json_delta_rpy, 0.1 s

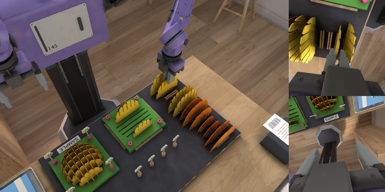R 340 -200 302, 0 0 -100, 0 -100 0, 94. L 407 267 110, 0 0 -100, -99 -10 0, 13. Base. Camera 849 -136 847, -47 31 -82, 56 83 -1

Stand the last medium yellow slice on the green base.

{"left": {"position": {"x": 0.1, "y": -0.2, "z": -0.3}, "grip": 0.00}}
